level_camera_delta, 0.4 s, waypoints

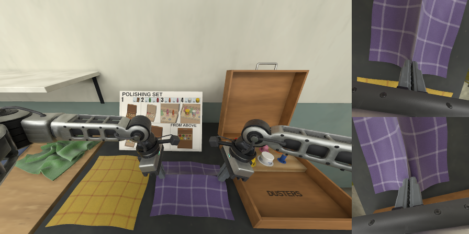R 163 396 255, -25 97 2, 6 -1 100, 2. L -51 396 265, 24 97 -1, -6 0 -100, 2. Base. Head 15 30. Camera 452, 0 50 86, 100 0 0

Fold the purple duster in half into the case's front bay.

R505419501499499500498 L504420500500498500498 B500500500
